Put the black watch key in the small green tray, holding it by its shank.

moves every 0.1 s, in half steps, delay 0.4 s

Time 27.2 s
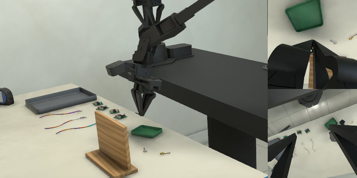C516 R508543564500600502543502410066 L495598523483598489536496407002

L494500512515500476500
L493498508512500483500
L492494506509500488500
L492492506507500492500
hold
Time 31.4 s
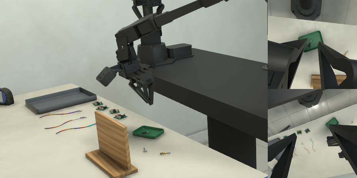C516 R508543564500600502543502410066 L501593530522597506535498406022

hold
hold
hold
hold
hold
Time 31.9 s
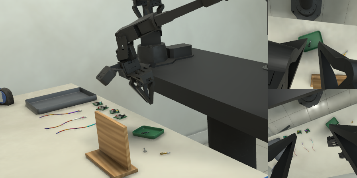C516 R508543564500600502543502410066 L501593530522597506535498406022

hold
hold
hold
hold
hold
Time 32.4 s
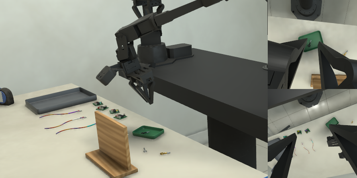C516 R508543564500600502543502410066 L501593530522597506535498406022

done
